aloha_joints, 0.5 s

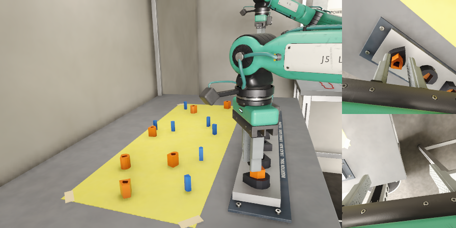R joints 115 65 -88 112 -70 108 -129, 480 -344 267, 0 0 -100, 0 -100 0, 110. L joints 82 99 -81 122 92 -90 53, 378 522 76, 0 0 -100, 50 -87 0, 31. Torso joints 565. Base. Camera 309 1012 326, 43 -86 -29, -90 -43 -5
[1.439, 1.728, -1.421, 2.126, 1.600, -1.574, 0.924, 0.28, 2.007, 1.128, -1.541, 1.954, -1.227, 1.888, -2.257, 1.00, 0.565, 0.000, 0.000, 0.000]

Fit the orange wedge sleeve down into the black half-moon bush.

[1.415, 1.459, -1.359, 1.714, 1.559, -1.627, 0.869, 0.36, 2.008, 1.129, -1.541, 1.955, -1.227, 1.888, -2.257, 1.00, 0.565, 0.000, 0.000, 0.000]
